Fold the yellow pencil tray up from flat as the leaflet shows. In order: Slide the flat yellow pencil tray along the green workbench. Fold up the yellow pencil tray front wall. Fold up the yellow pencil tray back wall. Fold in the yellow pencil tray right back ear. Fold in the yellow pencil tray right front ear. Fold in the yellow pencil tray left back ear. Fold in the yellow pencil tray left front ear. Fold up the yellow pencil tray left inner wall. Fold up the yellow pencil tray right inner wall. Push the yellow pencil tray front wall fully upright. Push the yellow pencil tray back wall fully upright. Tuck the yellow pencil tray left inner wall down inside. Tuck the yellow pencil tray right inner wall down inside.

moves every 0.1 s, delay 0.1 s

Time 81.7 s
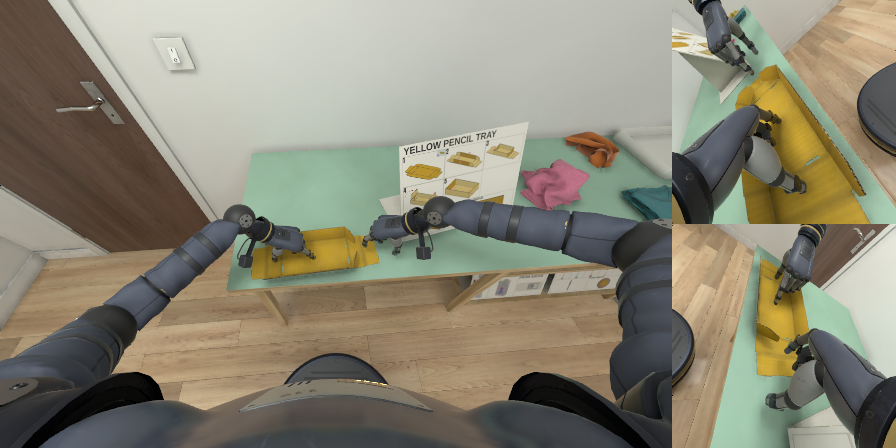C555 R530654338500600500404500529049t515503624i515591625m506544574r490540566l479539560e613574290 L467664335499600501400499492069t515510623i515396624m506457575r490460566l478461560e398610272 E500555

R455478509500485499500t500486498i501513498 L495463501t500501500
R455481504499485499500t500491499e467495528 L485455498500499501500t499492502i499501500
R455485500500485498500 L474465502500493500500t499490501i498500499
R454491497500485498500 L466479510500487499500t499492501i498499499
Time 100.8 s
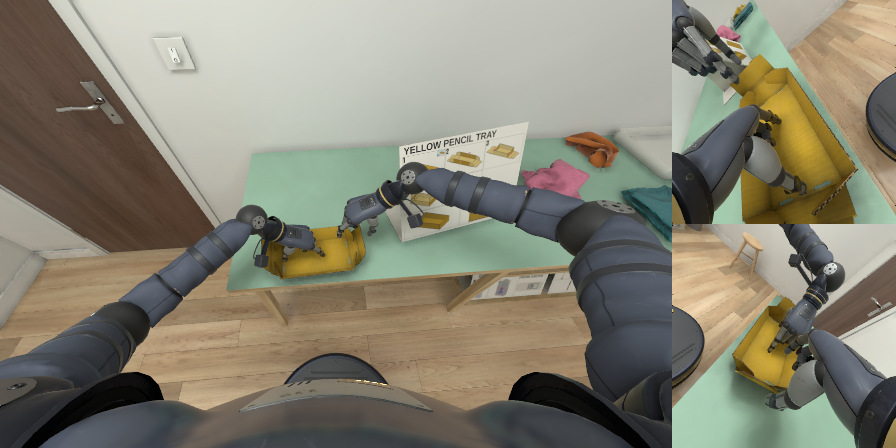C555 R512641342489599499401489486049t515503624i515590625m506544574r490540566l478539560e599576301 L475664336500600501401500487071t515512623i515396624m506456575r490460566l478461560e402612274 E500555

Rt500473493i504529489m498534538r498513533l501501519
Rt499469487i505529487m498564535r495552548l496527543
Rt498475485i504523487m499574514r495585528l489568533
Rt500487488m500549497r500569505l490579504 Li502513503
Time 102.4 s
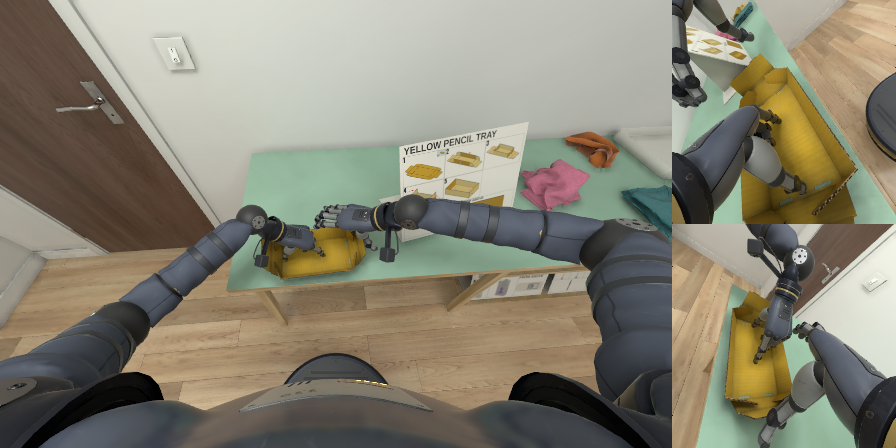C555 R503639336483598512409480537096t515463606i521630607m504630608r488631605l469625583e606581293 L475664336500600501401500486071t515512623i515396624m506456575r490460566l478461560e402612274 E500555

R487507494504527505500e482554468
R488511495504530505500e473559461
R492516498504532505500e468556457
R497521500504532505500e465547458
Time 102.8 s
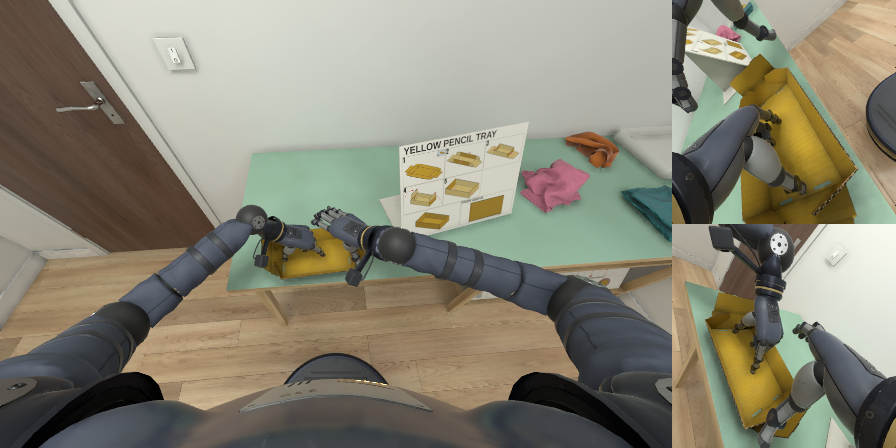C555 R498641333483596524433471568096t515463606i521630607m504630608r488631605l469625583e599605279 L475664336500600501401500486071t515512623i515396624m506456575r490460566l478461560e402612274 E500555

R499522501504531505500e463540459
R499524502504526504500e466530465 Lt500496500
R499528503504514502500e480516477
R499526506504504500500e491506489
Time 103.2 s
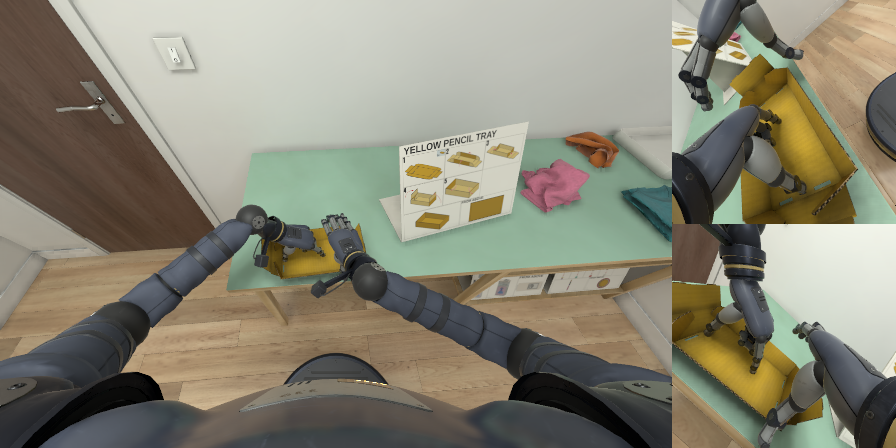C555 R497649334488593536472462588096t515463606i521630607m504630608r488631605l469625583e584622262 L475664336500600501401500486071t515512623i515396624m506456575r490460566l478461560e402612274 E500555

R499516513502501500500e494502501
R498507517
R498500518
R498500516497500499500
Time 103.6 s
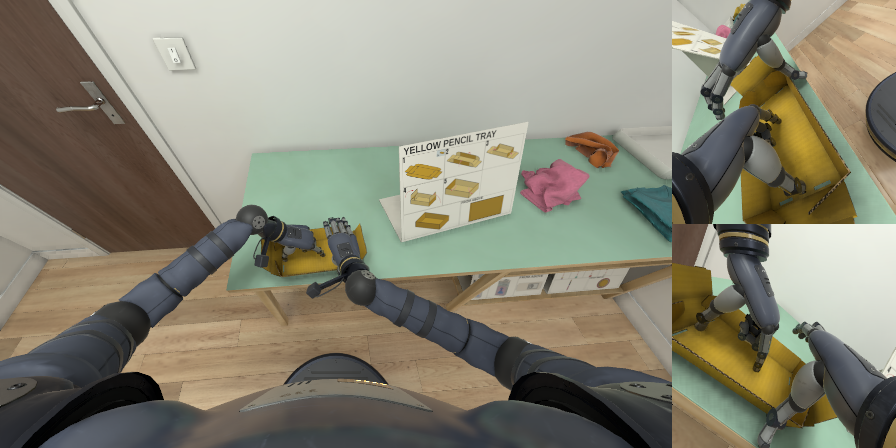C555 R497656338489591539476459588096t516463606i521630607m504630608r488631605l469625583e581624261 L474664336500600501401500486070t515511622i515396624m506456575r490460566l478461560e402612274 E500555

R498504512490500497500
R499507509485500495500t499501501 Lt501497501
R499509508483500495500
R499510507482500495500
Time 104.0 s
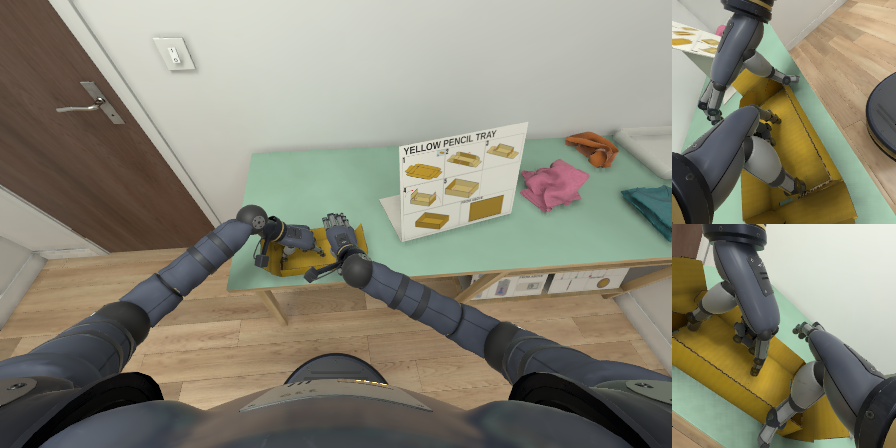C555 R496657342493596527474472592096t516463606i521630607m504630608r488631605l469625583e578622268 L474664336500600501401500486070t515511622i515396624m506456575r490460566l478461560e402612274 E500555

R499511506482500495500e489491524
R499509505485500496500
R499506505492499498500 Li503512503
Rt499501500
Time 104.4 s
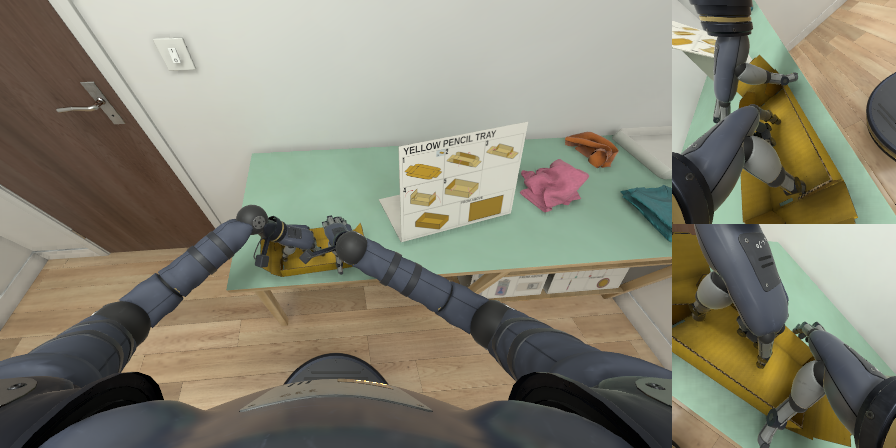C555 R496662342499600502473498596096t515463606i521631607m504630608r488631605l469625583e573619277 L474664336500600501401500486070t515511622i514396624m506456575r490460566l478461560e402612274 E500555

Ri501498501 Li504512503
Lt501496501
Ri501497502m500499501r500499501l500499502
R501502504499501499500t499501501i500498501m500491508r500491508l502492509
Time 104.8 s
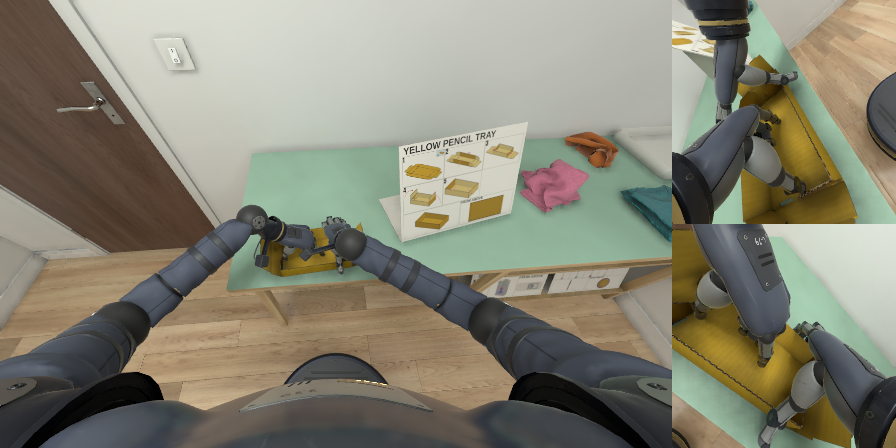C555 R496662342500600501473499596096t515463605i521631607m504630608r488631605l469625583e573619277 L474664337500600502401500486070t515511622i514396624m506456575r490460566l478461560e402612274 E500555

R503502502499502499500t500501501m500488510r500488510l502490511 Lt501497500
R503501501500502500500m500487510r500487509l502490509 Li504513503
R503501501500502500500m500487508r500498501l501489509
R502501500499502500500i500501500m500487507r500503497l500489508 Li504513504
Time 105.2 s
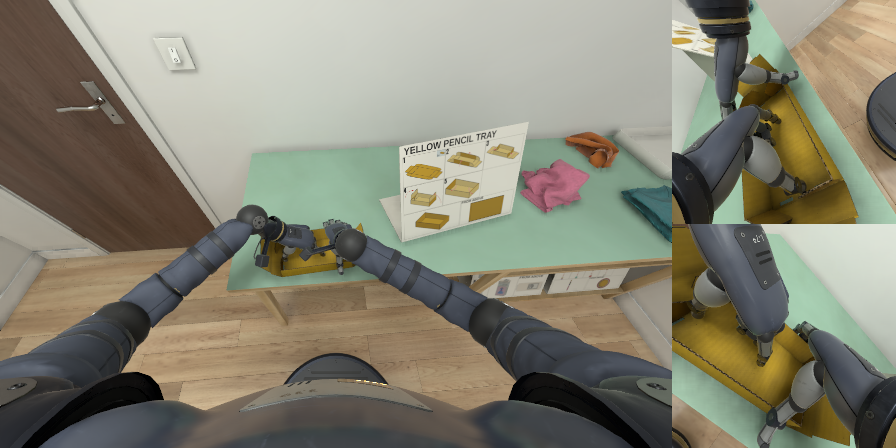C555 R497662341500600501475499597096t516463606i521629607m504619618r488620614l471615594e574619276 L475664336500600501401500486070t516511622i515396624m506456575r490460566l478461560e402612274 E500555

R501500499499502500500t499505504i500498501m500501498r500499500l500503498
R500501499499503500500t499506505r500499500
R500500499t500508506i500495503m500504497r500500501l500504497
R500499500500502500500t500504503i500497502m500498501r500501500l500499500
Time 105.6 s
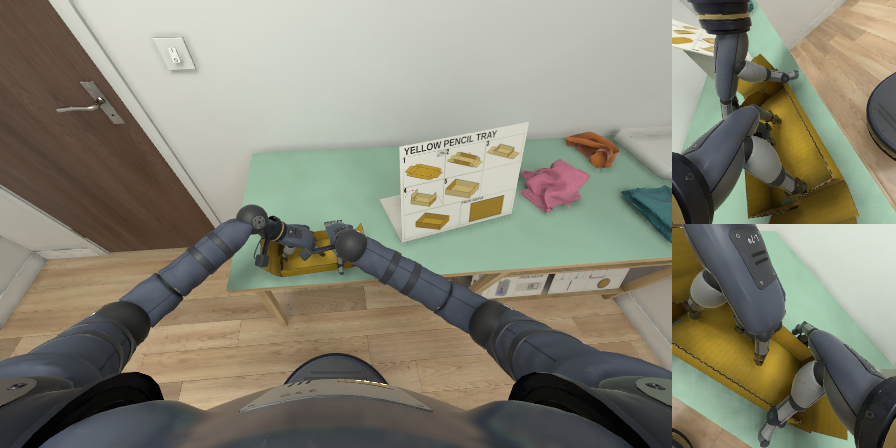C555 R498661340500600500478500598096t515466608i521627608m504615620r488619613l472613596e573619276 L474664336500600501401500486070t516511622i516396624m506456575r490460566l478461560e402612274 E500555

R500499501500501500500i500498502m500496502l500499500 Lt499497501
R499498502m500495502r500498501l500499500 Li503513503
R500498502t500502501i500499501
R500498501t500504502i500498501m500496501l500500501
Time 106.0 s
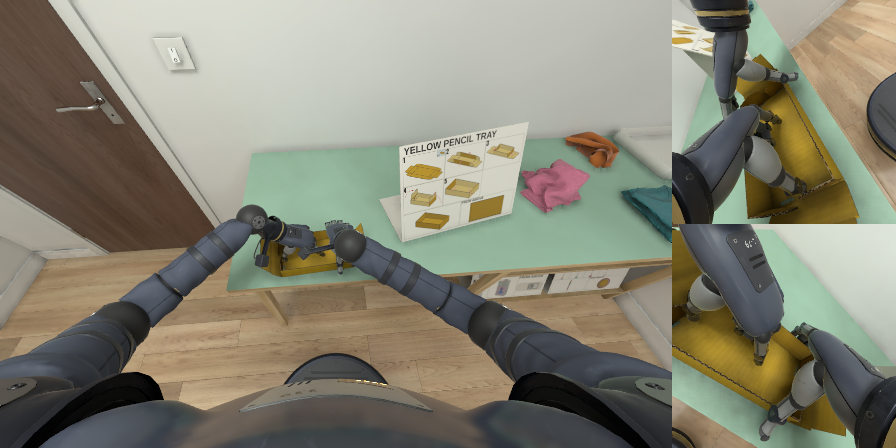C555 R498660340500600500480500598096t515470611i521625611m504614621r488620614l472613596e573620276 L475664336500600501401500486070t516511622i516396624m506456575r490460566l478461560e402612274 E500555

R500498500t500506504i500497502r500499501
R500499501t500506504l500499501 Lt499496500
R500499501t500506503i500497502m500496501r500498501
Rt500508504i500494504m500493503r500498501
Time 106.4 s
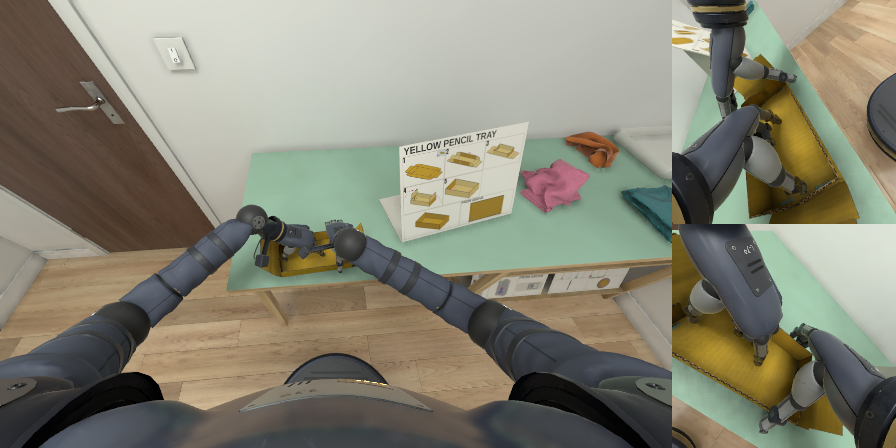C555 R497659340500600500480500598096t515476616i521622612m504613621r488618615l472612596e573619276 L475664336500600501401500486070t516511622i516396624m506456575r490460566l478461560e402612274 E500555

Rt500509504i500494504m500491503r500498501l500499501
Rt500510504i500494504m500491503
Rt501510503i500494503m500491502r500498501
Rt501509503i500494503m500490503l500498502
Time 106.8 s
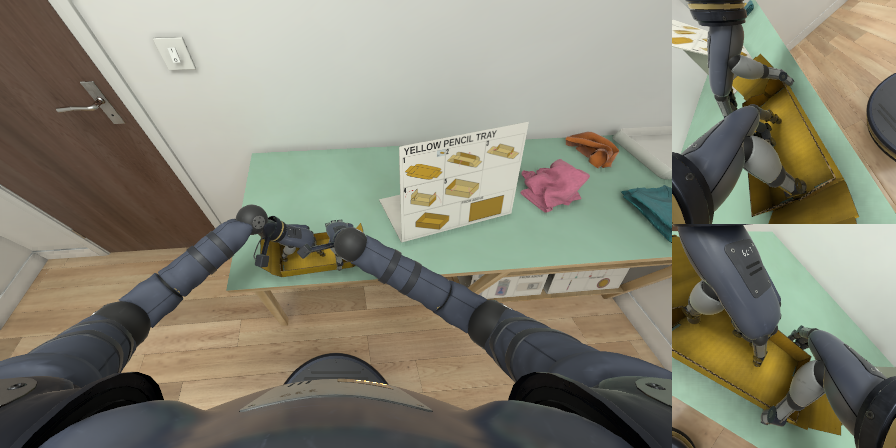C555 R497659340500600500480500598096t515484619i521615617m504609623r488616616l472611597e573619276 L474664336500600501401500486070t516511622i516396624m506456575r490460566l478461560e402612274 E500555

Rt501509503i500494503m500488503l500494504 Lt498497501
Rt501510503i500495502m500487502r500499501
Rt501513504i500493503m500485502r500499501
Rt501515503i500492503m500485501r500498501
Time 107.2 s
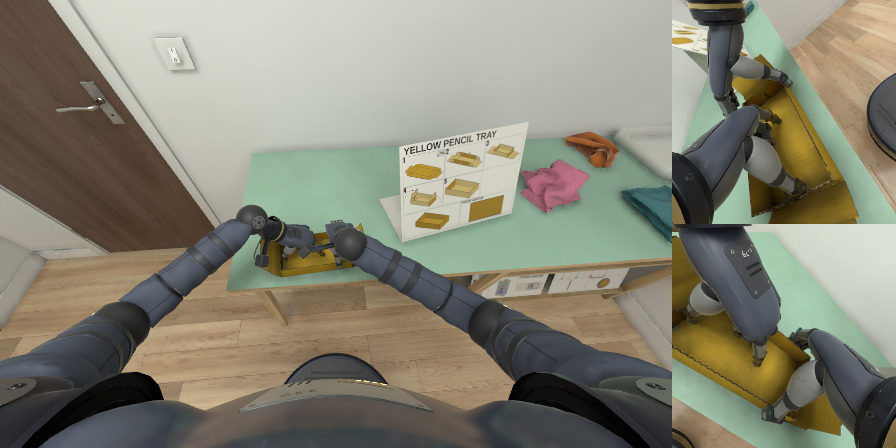C555 R497659340500600501479499598096t515486621i521610620m504608625r488614617l472606601e573619276 L475664336500600501401500486070t516511622i516396624m506456575r490460566l478461560e402612274 E500555

Rt501517503i500491503m500484501r500497501 Li502512503
Rt501518503i500490503m500483501 Lt500499502i500498500
Rt500518503i500489504m500482501
Ri500488504 Lt500501501
hold
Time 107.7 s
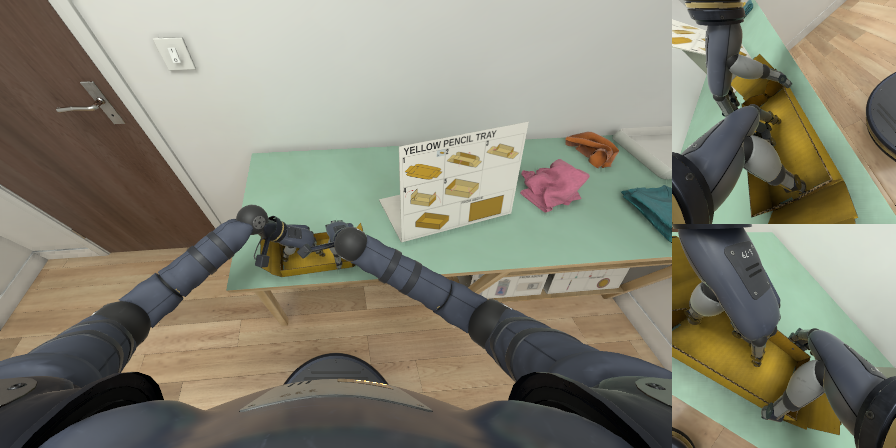C555 R497658340500600500479500598096t515487621i521610620m504608624r488611618l472605601e573619276 L474664336499600501401499486069t515510623i514395624m506456575r490460566l478461560e402612274 E500555

Li501499500
hold
Lt500502499
Lt500503499
Li502499500
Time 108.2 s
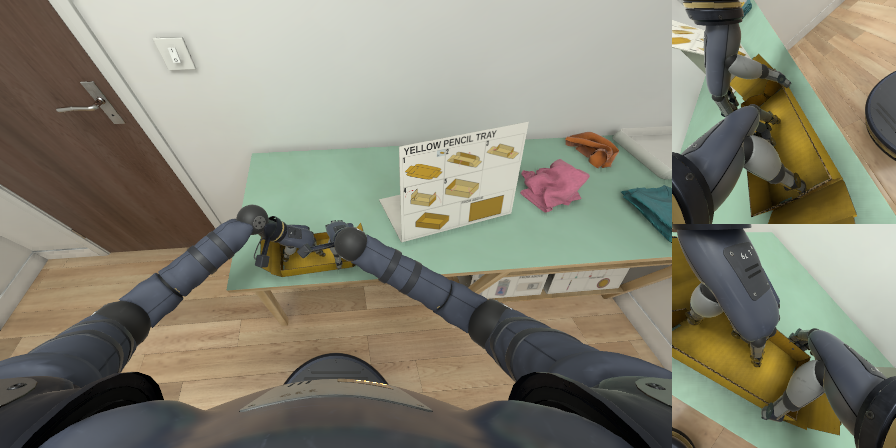C555 R498658340500600500479500598096t515487622i521610621m504608624r488611618l472605601e573619276 L474664336499600501401499486070t515510623i514395624m506456575r490460566l478461560e402612274 E500555

hold
L499502501t501504499i503499500
Rt501517503i500487504 L501487504t500499501i502501501
L499468502t500486501i501510502
L491454496t499484501i499511501
